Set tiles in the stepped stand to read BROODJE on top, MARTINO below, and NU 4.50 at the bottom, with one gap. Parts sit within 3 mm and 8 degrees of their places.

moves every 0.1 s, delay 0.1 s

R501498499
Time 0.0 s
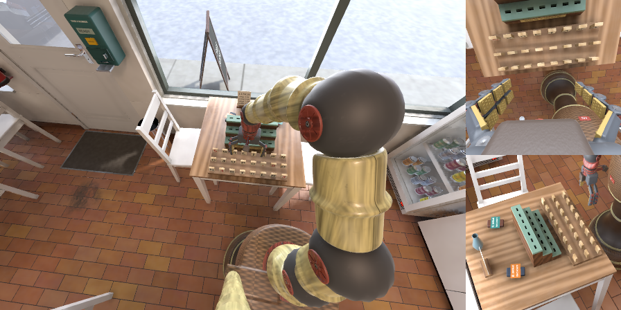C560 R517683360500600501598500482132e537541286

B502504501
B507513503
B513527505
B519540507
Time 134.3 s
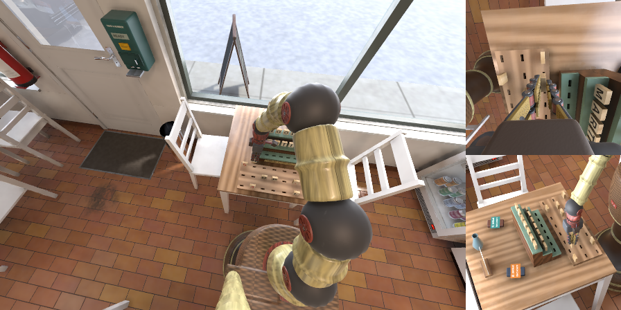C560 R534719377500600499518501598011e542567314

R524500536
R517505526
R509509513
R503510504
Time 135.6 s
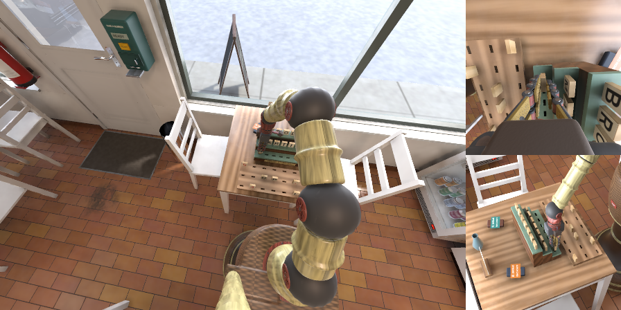C560 R544724394500600500518500598011e547577323

R501504499
R500504499
R500505498
R501504498
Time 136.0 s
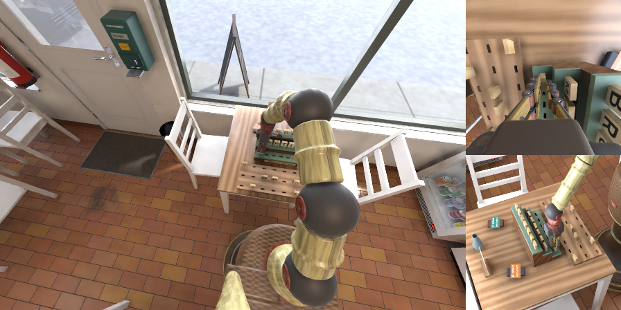C560 R544726394500600500518500598011e547578324

R501504499
R501503499
R501502499
hold
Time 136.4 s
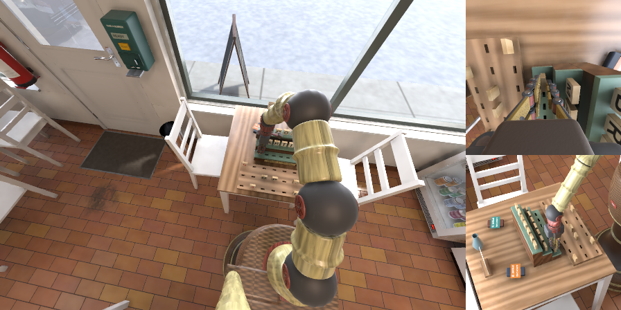C560 R544729394500600500518500598011e547580325

hold
R501499499500500500510
R500499499500500500508
Re499499508
hold
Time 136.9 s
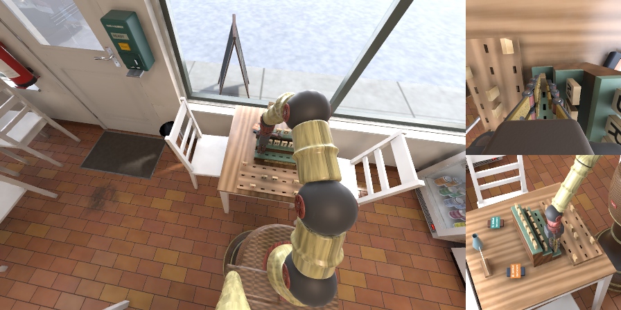C560 R544729394500600500518500598012e547580325

R501498499
hold
R501496499
R501492499
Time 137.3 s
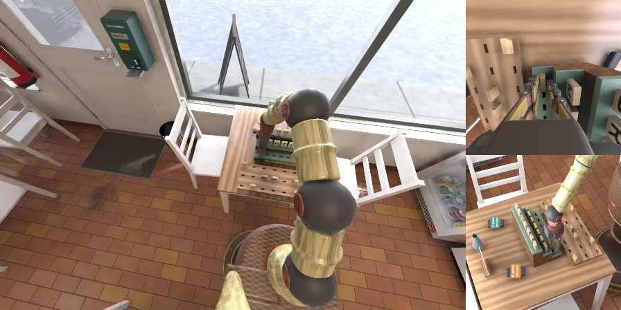C560 R544729394500600500518500598019e547580326

R501487499
R501480499
R501476498
R501471493
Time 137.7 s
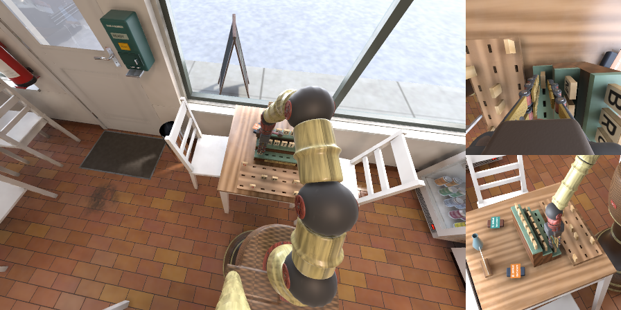C560 R545724394500600500518500598019e547577324

R502470484500500500507
R503478469
R505490456
R505504450
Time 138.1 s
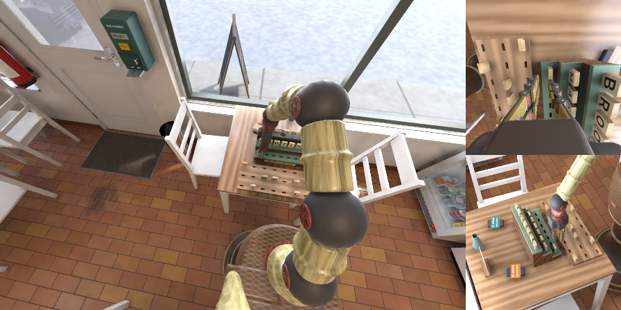C560 R545714385500600500518500598022e547567317

R505513450
R505520452
R505522455
R505523460
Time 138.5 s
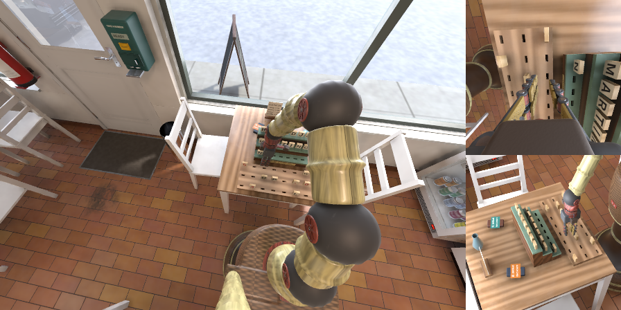C560 R547721367500600500518500598026e548563311

R504523467
R503519478
R501514487
hold
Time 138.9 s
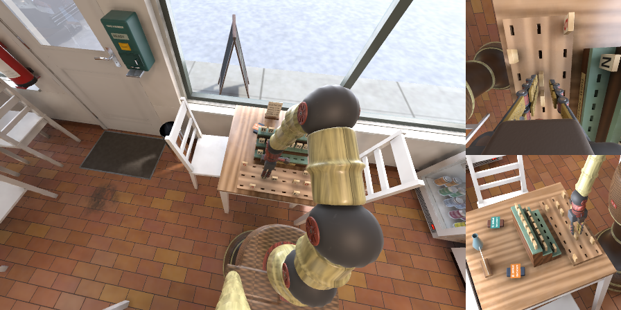C560 R548730355500600500518500598026e549566311

R501501497
R501498499
hold
R500500499
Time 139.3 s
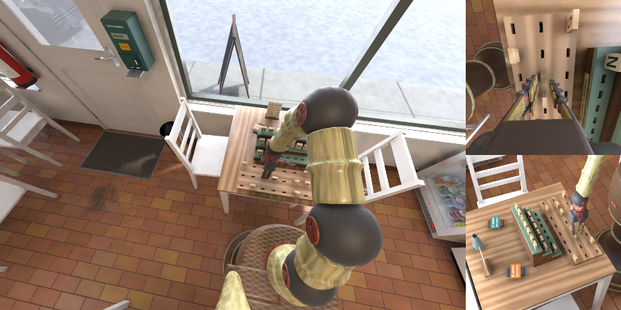C560 R548731354500600500518500598026e549567311

R500508499
R501515499500500500474
R501515499
R501508500
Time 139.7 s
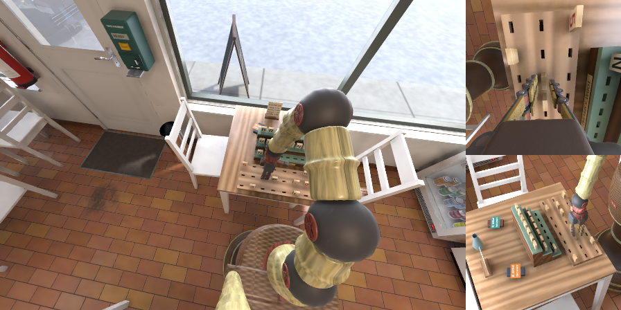C560 R548736354500600500518500598026e549569314

hold
hold
hold
hold
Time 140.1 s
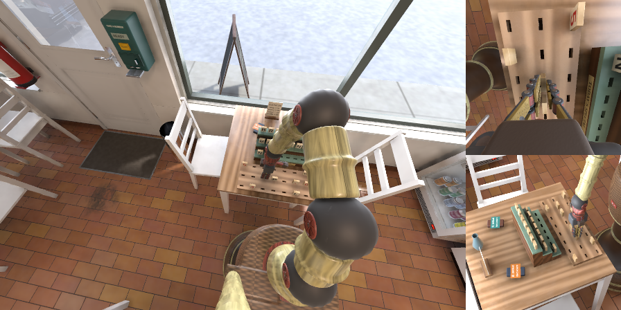C560 R548737354500600500518500598012e549571315

hold
hold
R501493499
R501486499
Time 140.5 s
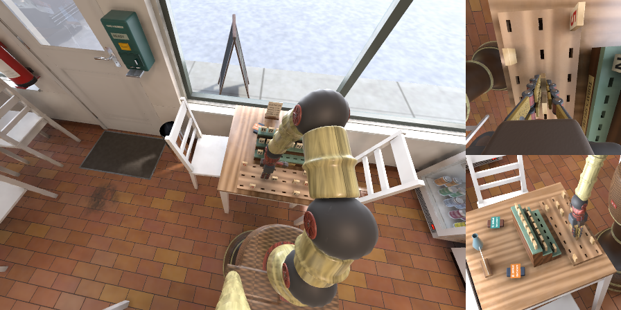C560 R548737354500600500518500598011e549571315

R500477499
R501472501
R503470510
R505473522
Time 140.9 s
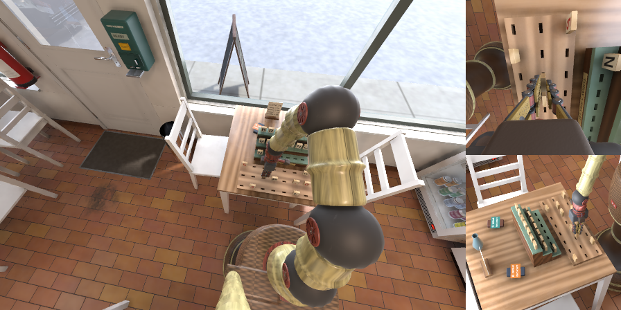C560 R548728355500600500518500598011e549566311

R507478534
R509482542
R510485545
R510487546
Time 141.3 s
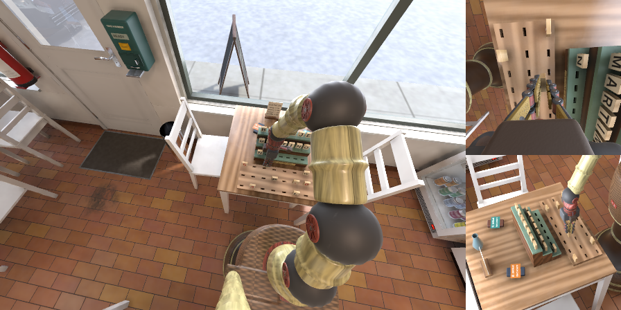C560 R551720369500600499518501598011e550563311

R510491545
R509495542
R508502534
R506507524
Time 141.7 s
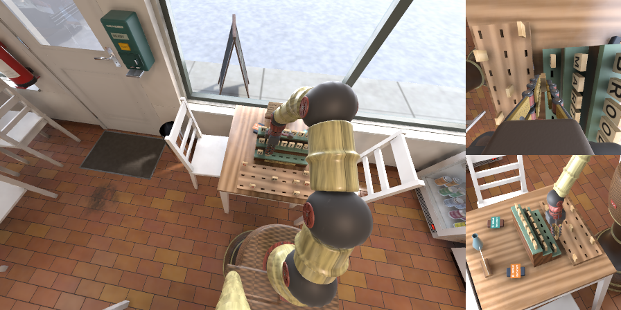C560 R555717387500600499518501598011e552568317

R503511511
R501511503
R501507498
hold
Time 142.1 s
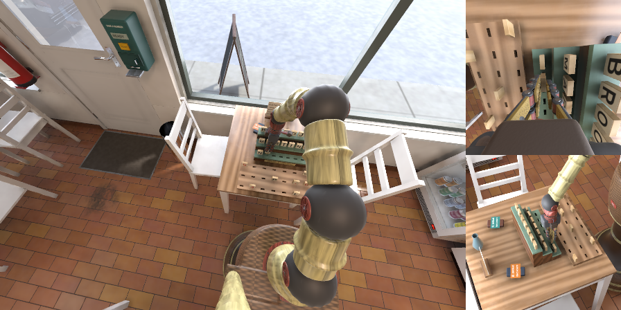C560 R556722392500600500518500598011e553574322

hold
hold
hold
R500501499
R500503499
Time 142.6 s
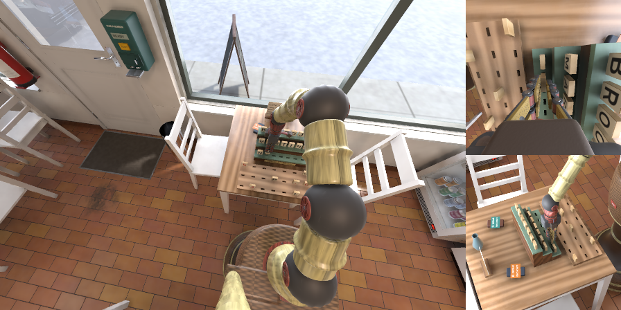C560 R556723392500600500518500598011e553574322

R500504499
R501504499
R501505499
R501505499
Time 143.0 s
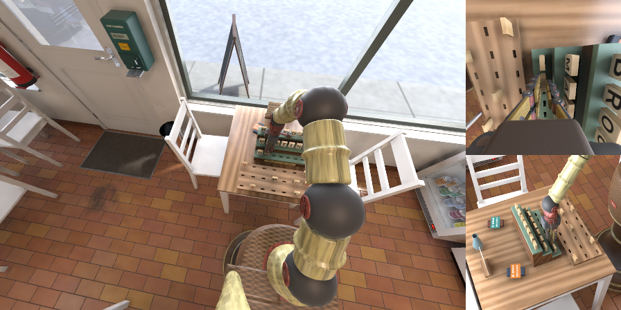C560 R556725392500600500518500598011e553576323

R501504499
R501504498
R501504498
R500505499
